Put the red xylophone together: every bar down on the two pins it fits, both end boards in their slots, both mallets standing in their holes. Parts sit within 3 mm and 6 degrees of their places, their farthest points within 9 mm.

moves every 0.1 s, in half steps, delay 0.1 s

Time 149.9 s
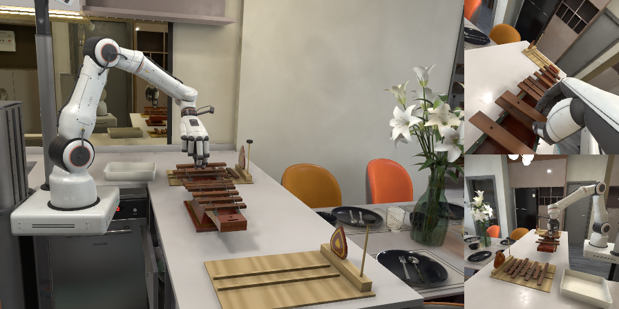C514 R470604625500600498535498406019t522546676i534587678m508587678r485561579l469560572e387498587

R510514477498508498500
R503504490
hold
hold
hold
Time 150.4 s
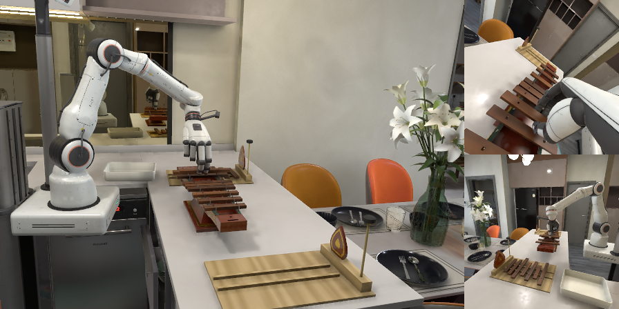C514 R472607621500600497530497405019t522546676i534587678m508587678r485561579l469560572e390499588

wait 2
R498502496502498500500
R498506496504496500500
R496512496
R498516496
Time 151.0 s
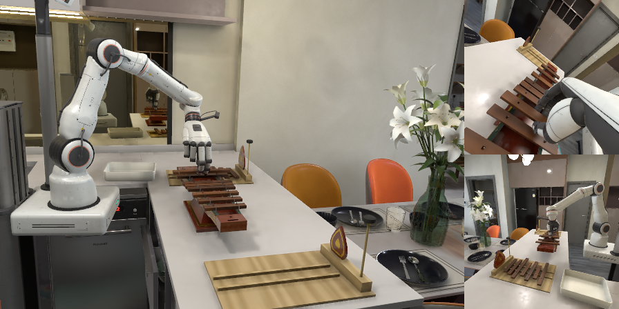C514 R472608621500600497531497405019t522546676i534587678m508587678r485561579l469560572e390499587

R498516496
R498510498
R498504498
hold
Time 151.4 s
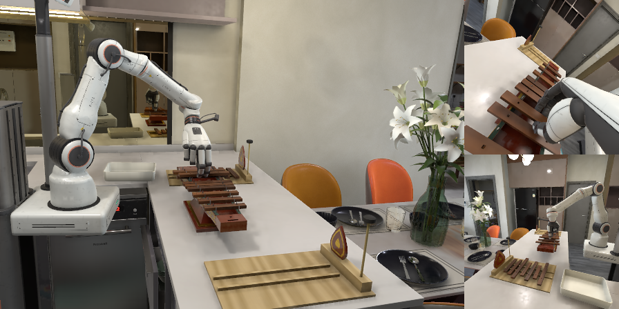C514 R472611621500600498532498405019t521547676i534587678m508587678r485561579l469560572e390499588

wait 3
R500498498500500500500
Ri498488496m500488494
hold
hold
Rt501515496i499493498m500492497
